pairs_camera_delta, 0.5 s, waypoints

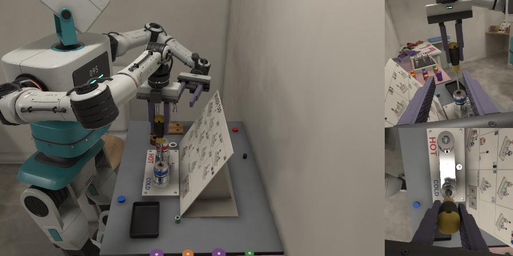R -106 6 1093, -3 84 54, 99 11 -12, 32. L -32 -98 1229, -29 61 -74, -96 -18 23, 52. Base. Camera 840, 3 -85 -53

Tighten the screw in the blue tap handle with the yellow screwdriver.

R: position x=+1 y=+4 z=-1 rotation rx=-2.4 ry=+56.9 rz=+36.1 grip=-32 | L: position x=+0 y=+0 z=+0 rotation rx=+0.0 ry=+0.1 rz=+0.0 | base forward=+0 left=+0 turn_left=+0.0
